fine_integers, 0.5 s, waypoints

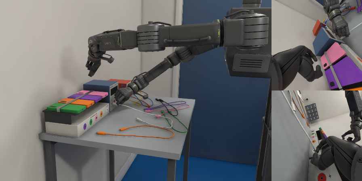R 624 -141 856, 56 36 -75, 1 90 44, 0, tips 18 32 89, 17 46 90, 6 37 53, -8 36 48, -19 35 43. L 710 -26 1024, 42 8 -90, -20 98 0, 6, tips 14 -26 90, 15 -52 91, 5 -36 62, -8 -34 56, -18 -33 50. Base. Camera 177 1079 1255, 26 -93 -24, -96 -27 1
62387,-14144,85644,1895,24945,5694,0,1785,3163,8912,1717,4616,8956,568,3749,5334,-825,3556,4767,-1867,3464,4330,71033,-2643,102371,-2731,26892,568,610,1424,-2562,9024,1499,-5241,9115,539,-3623,6234,-821,-3379,5594,-1775,-3257,5045,0,0,0

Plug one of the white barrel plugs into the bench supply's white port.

63117,-14591,85409,2048,24933,5633,0,1526,3714,8720,1625,4008,8884,566,3750,5325,-833,3593,4807,-1828,3490,4408,71425,-2744,102064,-2812,26936,536,636,1422,-2580,8987,1465,-5204,9096,527,-3639,6258,-834,-3364,5476,-1745,-3260,5076,5,-27,2
